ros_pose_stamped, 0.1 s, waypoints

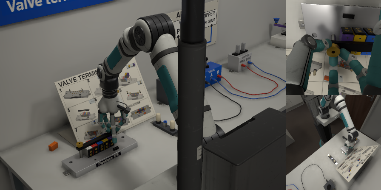R 619 -92 92, 0 0 -100, 77 63 0, 20, tips 0 -18 146, 104 -34 137, 11 14 146, -10 14 146, -102 -33 138. Base. Camera -527 703 935, 68 -57 -45, -66 -75 -3
pose: {position: {x: 0.6191, y: -0.0916, z: 0.0919}, orientation: {x: -0.428, y: -0.904, z: -0.002, w: 0.000}}
gripper: {position: 0.0195}
thumb: {thumb_x: 0.0000, thumb_y: -0.0181, thumb_z: 0.1463}
index: {index_x: 0.1044, index_y: -0.0338, index_z: 0.1366}
middle: {middle_x: 0.0106, middle_y: 0.0143, middle_z: 0.1463}
ring: {ring_x: -0.0100, ring_y: 0.0142, ring_z: 0.1463}
little: {little_x: -0.1025, little_y: -0.0335, little_z: 0.1378}
base: {forward: 0.0000, left: 0.0000, turn_left: 0.000}

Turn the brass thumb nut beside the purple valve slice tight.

pose: {position: {x: 0.6196, y: -0.0910, z: 0.0928}, orientation: {x: -0.533, y: -0.846, z: -0.002, w: -0.001}}
gripper: {position: 0.0052}
thumb: {thumb_x: 0.0000, thumb_y: -0.0092, thumb_z: 0.1416}
index: {index_x: 0.1008, index_y: -0.0326, index_z: 0.1394}
middle: {middle_x: 0.0050, middle_y: 0.0073, middle_z: 0.1417}
ring: {ring_x: -0.0049, ring_y: 0.0072, ring_z: 0.1418}
little: {little_x: -0.0994, little_y: -0.0320, little_z: 0.1406}
base: {forward: 0.0009, left: 0.0005, turn_left: 0.000}
